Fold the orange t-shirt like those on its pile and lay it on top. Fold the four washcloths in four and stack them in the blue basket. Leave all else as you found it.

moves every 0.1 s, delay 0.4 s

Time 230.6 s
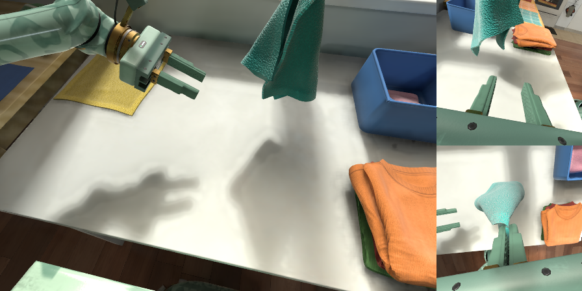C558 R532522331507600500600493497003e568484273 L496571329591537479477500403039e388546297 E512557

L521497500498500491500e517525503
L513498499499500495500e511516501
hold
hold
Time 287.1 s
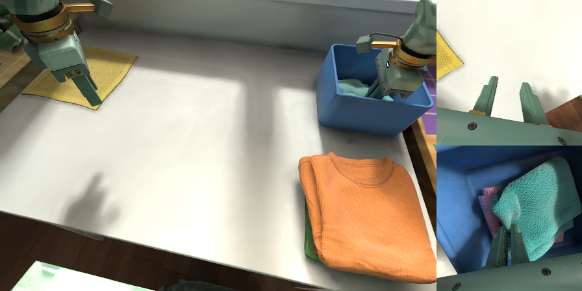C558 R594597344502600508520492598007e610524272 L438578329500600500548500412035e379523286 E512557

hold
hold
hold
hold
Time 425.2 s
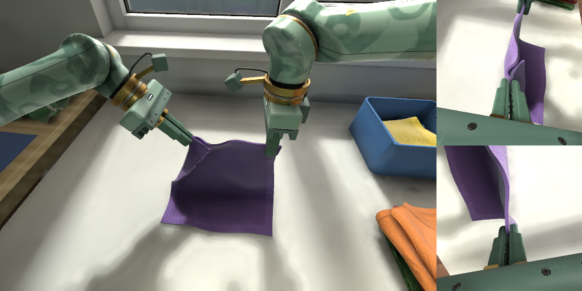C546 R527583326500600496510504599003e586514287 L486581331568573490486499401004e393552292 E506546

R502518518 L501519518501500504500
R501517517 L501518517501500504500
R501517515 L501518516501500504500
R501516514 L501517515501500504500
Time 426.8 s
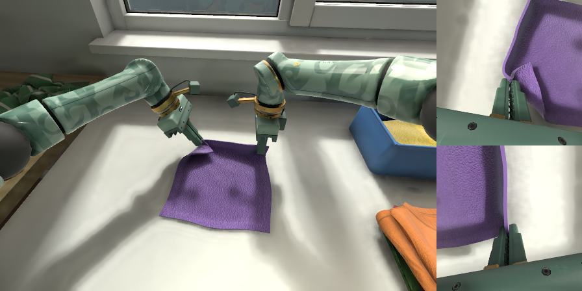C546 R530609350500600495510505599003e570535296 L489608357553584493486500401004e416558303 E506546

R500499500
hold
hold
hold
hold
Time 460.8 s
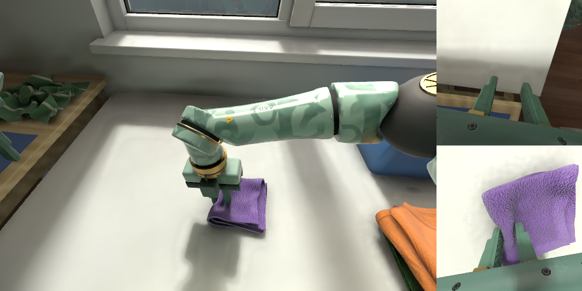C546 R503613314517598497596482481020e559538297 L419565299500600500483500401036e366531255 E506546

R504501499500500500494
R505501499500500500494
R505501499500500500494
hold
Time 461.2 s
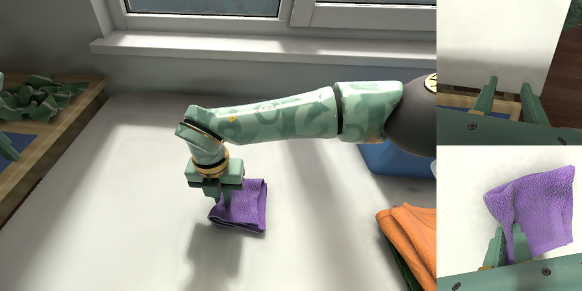C546 R504613314517598497597482481012e561537297 L419565299500600500483500401036e366531255 E506546

R502502499
hold
hold
R503493499
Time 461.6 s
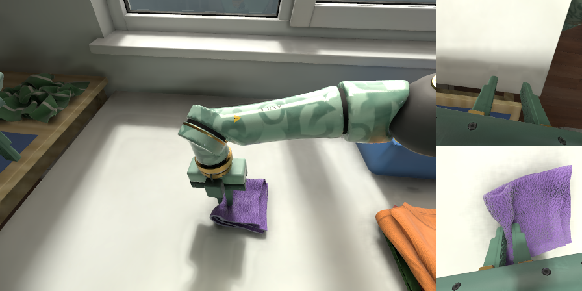C546 R505613314517598497597483481011e562537297 L419565299500600500483500401036e366531255 E506546

R505485498
R506479498
R507476498
R508473498
R509472497
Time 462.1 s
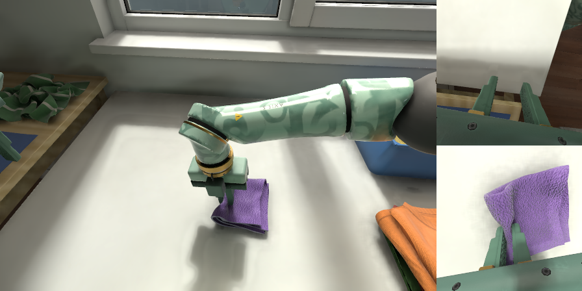C546 R506610313517598497597483481010e563535296 L419565299500600500483500401036e366531254 E506546

R511471497
R513470497
R514469498
R516469499
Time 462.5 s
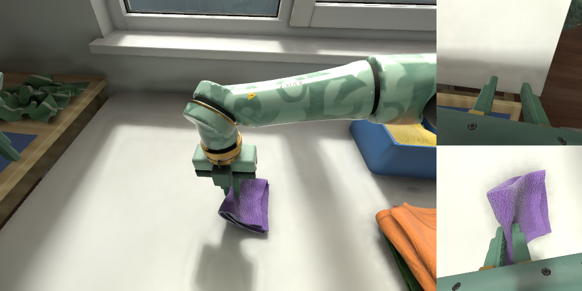C546 R509599313517599497597483481010e567528295 L419565299500600500483500401036e366531254 E506546

R518468501501499499500
R520466504501498498500
R522466506501498498500
R524466509502499498500
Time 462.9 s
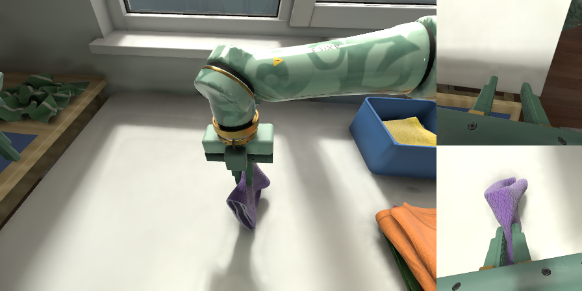C546 R514588312517599497597483481010e572521293 L419565299500600500483500401036e366531254 E506546

R527468510502499498500
R528472511502498498500
R529476513502498498500
R531480515
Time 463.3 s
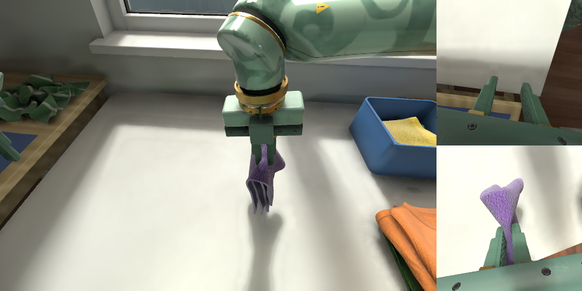C546 R523574314519598499597482483010e579512289 L419565299500600500483500401036e366531254 E506546

R532483518501499498500
R534484521502499498500
R534486523502499498500
R536486524502499498500
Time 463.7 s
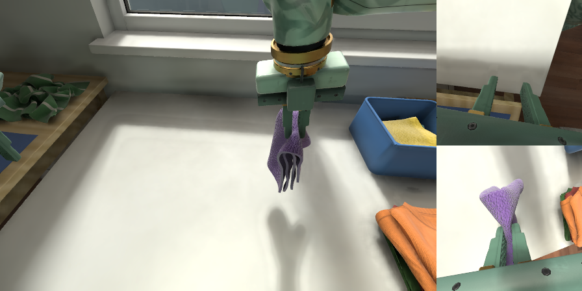C546 R535563319521598502597480484010e586504283 L419565299500600500483500401036e366531254 E506546

R538487526502498498500
R538488526
R538490525502499499500
R538491525502499498500
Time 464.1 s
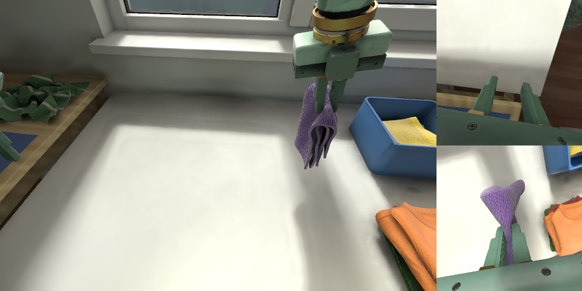C546 R552556330523597505596478485010e592500278 L419565299500600500483500401036e366531254 E506546

R538493522502499498500
R538494519502499498500
R539496516502499499500
R539496515502499499500
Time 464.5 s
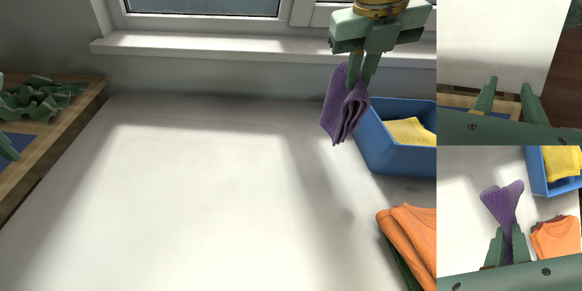C546 R568551341524597507596477487010e594500276 L419565299500600500483500401036e366531254 E506546

R538496514
R538497513
R538497512502500500500
R537497511
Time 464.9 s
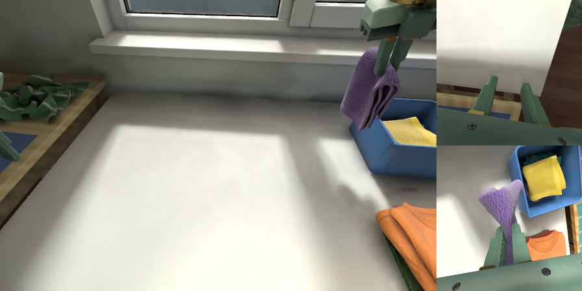C546 R583550347525596509596476487010e596501276 L419565299500600500483500401036e366531254 E506546

R536498509
R535498507501500499500
R533498505
R532498503501500499500
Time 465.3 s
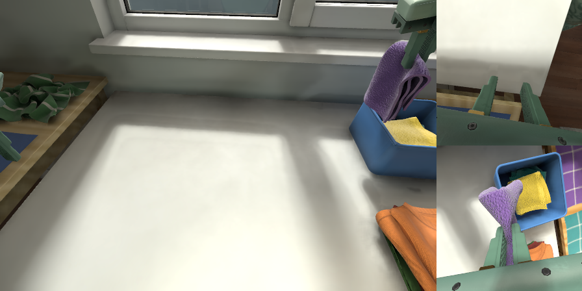C546 R599548353525596511596477487010e598504276 L419565299500600500483500401036e366531254 E506546

R530499501501500498500
R529500500
R527502498500500498500
R525502497500500498500
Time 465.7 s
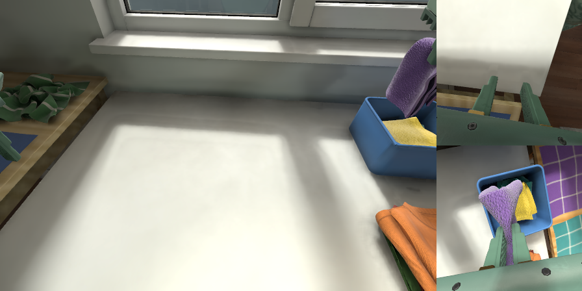C546 R614548356525596512596477487010e598507278 L419565299500600500483500401036e366531254 E506546

R522502497500500498500
R519502497500500498500
R512501498
R505500498
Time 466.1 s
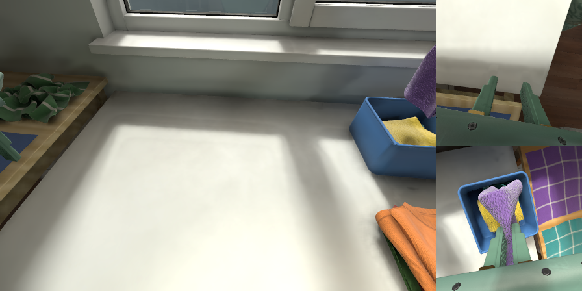C546 R627549356527595512596474486010e599511279 L419565299500600500483500401036e366531254 E506546

hold
hold
hold
hold
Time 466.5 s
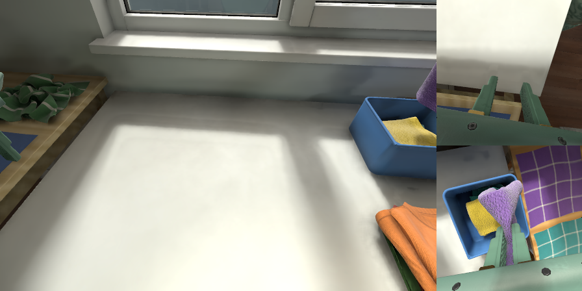C546 R633550355529595512595473486010e600512279 L419565299500600500483500401036e366531254 E506546

hold
hold
hold
hold
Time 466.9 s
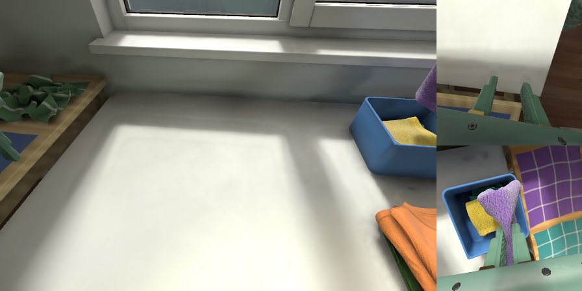C546 R633550355529595512595473486010e600512279 L419565299500600500483500401036e366531254 E506546

hold
hold
hold
hold
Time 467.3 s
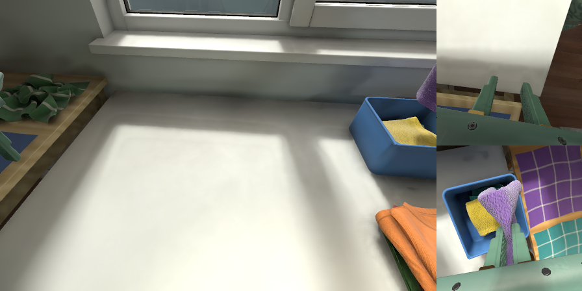C546 R633550355529595512595473486010e600512279 L419565299500600500483500401036e366531254 E506546

hold
R503502499500500499500
R506506498499500498500
R508509497498500498500
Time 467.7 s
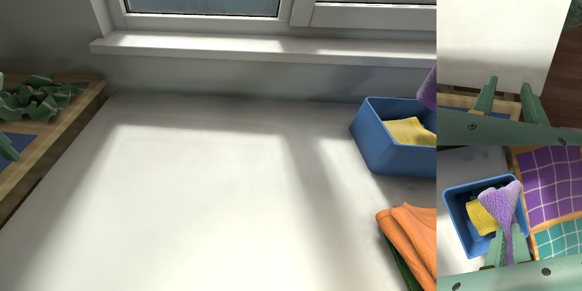C546 R633550355529595512595473486010e600512279 L419565299500600500483500401036e366531254 E506546

R508510497498500498500
R509510497498501497500
R510511497497501496500
R511512497497500496500
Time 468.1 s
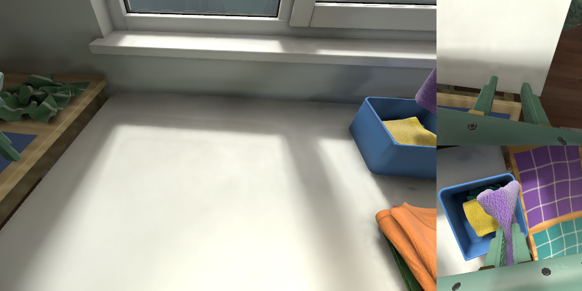C546 R634552355530595511595471487010e601512279 L419565299500600500483500401036e366531254 E506546

R512513498497500496500
R514513497498500496500
R514514497498500495500
R513515497497501495500
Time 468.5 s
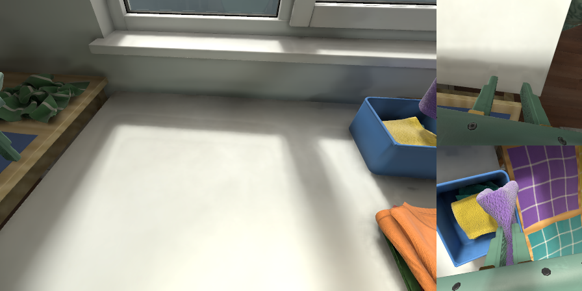C546 R638557353534594507593467487010e601515280 L419565299500600500483500401036e366531254 E506546

R510517497497501496500
R506518498498500496500
R503518498499500497500
R494516500
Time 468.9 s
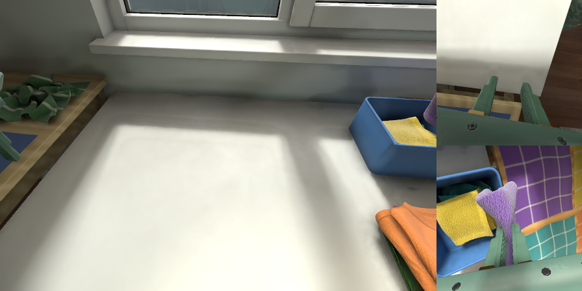C546 R644563352540592504591461488010e601519281 L419565299500600500483500401036e366531254 E506546

R485514502
R481512502
R481513502500500501500
R482514502e501506501
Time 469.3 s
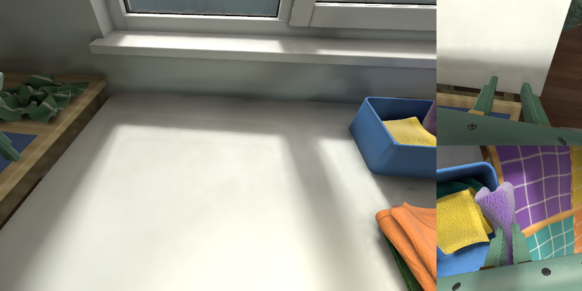C546 R646571352544590501589456488010e602523282 L419565299500600500483500401036e366531254 E506546

R484515502
R486515501500500501500
R486514502500499502500
R487514502500499503500
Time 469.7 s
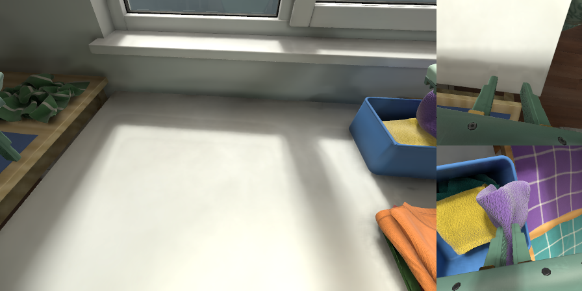C546 R639577353544590501589456488010e603523281 L419565299500600500483500401036e366531254 E506546

R488514502500500503500
R489513501501500503500
R490513501501500503500
R492512501500500504500
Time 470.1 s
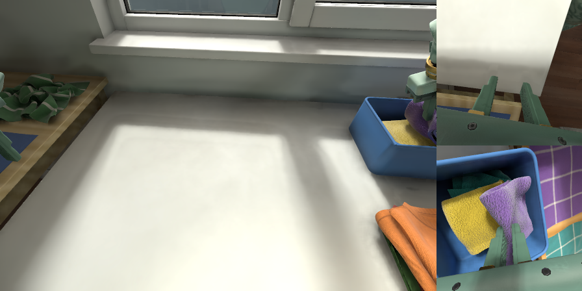C546 R632584354541591501590459489010e603527282 L419565299500600500483500401036e366531254 E506546

R492511501500500504500
R493510501501499504500
R494508500501500504500
hold
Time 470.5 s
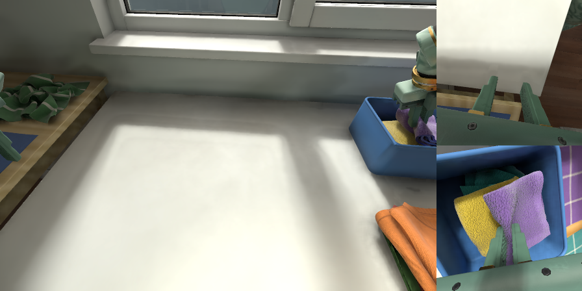C546 R628589355538592501592462489010e603529283 L419565299500600500483500401036e366531255 E506546

hold
hold
hold
R500500500
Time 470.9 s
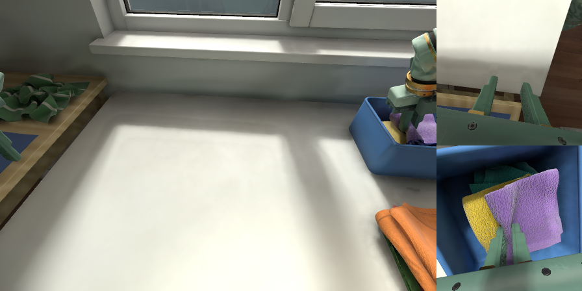C546 R625594356533594502594467488010e603531283 L419565299500600500483500401036e366531255 E506546

hold
hold
hold
hold
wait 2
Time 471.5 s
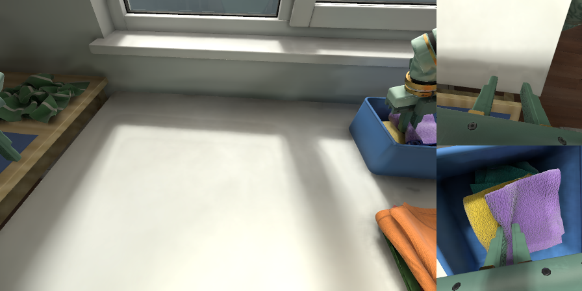C546 R625594356533594502594467489010e603531283 L419565299500600500483500401036e366531254 E506546

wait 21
R500498499500500500516
R499496499500500500518
R498490500500500501500
R497484500500499503504
R497477500501499505500
R499472499501500506506
R503469497502500508500
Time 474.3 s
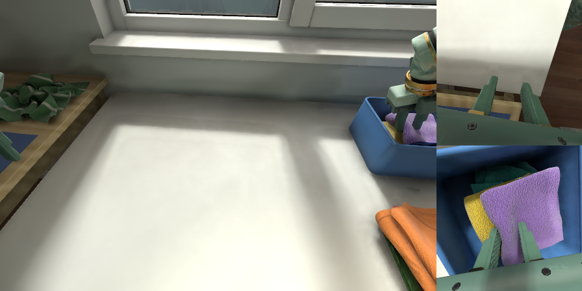C546 R625593355533594502594467489028e603531283 L419565299500600500483500401036e366531254 E506546

R506468496502499510511
R509469494503499511500
R510471493504499510512
R512473492504499509500
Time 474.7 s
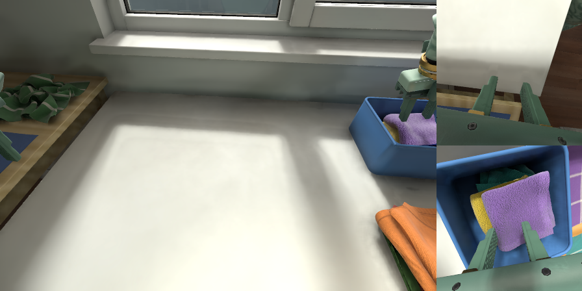C546 R624583356526597503596475489038e603527282 L419565299500600500483500401036e366531254 E506546

R514476491504500508509
R514481491504500507500
R512485492504500505500
R507491495502500503500
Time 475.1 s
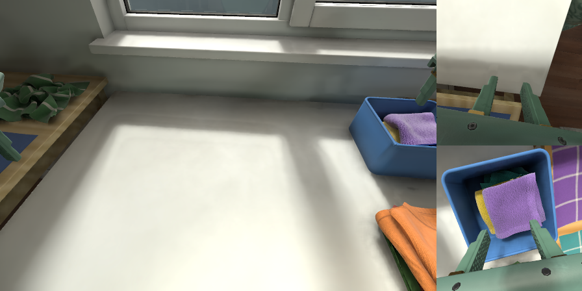C546 R628570353511599508599490490061e606522279 L419565299500600500483500401036e366531254 E506546

R502496498
hold
hold
R505497493504500499504
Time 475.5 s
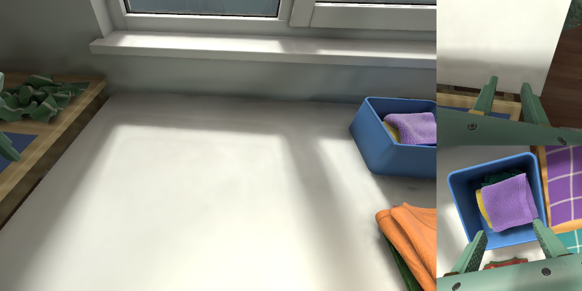C546 R633563350502599514599500490070e610519274 L419565299500600500483500401036e366531255 E506546

R509494486508500499510
R513491479512500499500
R514490476514500499507
R514491474515499499500
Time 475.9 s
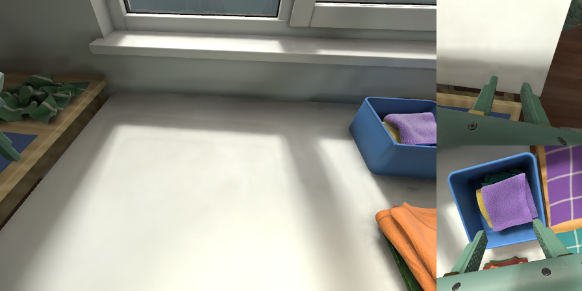C546 R634562350502599514599500490072e611519274 L419565299500600500483500401036e366531254 E506546

R514493471516499499506
R514496468517500499500
R513498466517500499505
R512499466516499499500
